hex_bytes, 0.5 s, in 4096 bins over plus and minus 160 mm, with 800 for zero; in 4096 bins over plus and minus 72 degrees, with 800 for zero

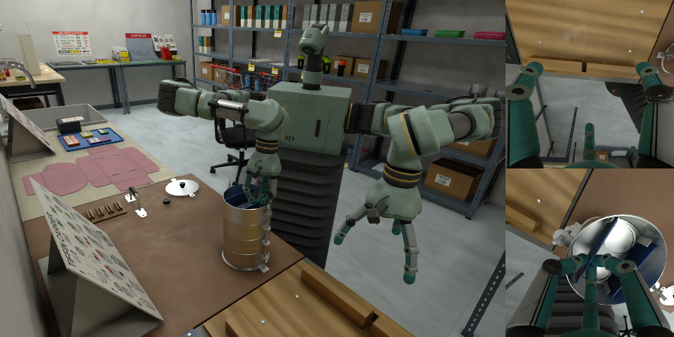R 36 447 714, -7 99 -12, -67 4 74, 4, tips 0 -11 147, 8 7 146, -7 7 146. L 270 389 470, 0 100 0, -97 0 26, 142, tips 0 81 147, 70 -40 146, -70 -41 146. Base. Camera 1499, 2 43 90, 100 -4 0

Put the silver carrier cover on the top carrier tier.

8F590B3D5800800800E998007DE7F98208048067C08097FF8007FE80080080080000C800800800800800800800800800800800800
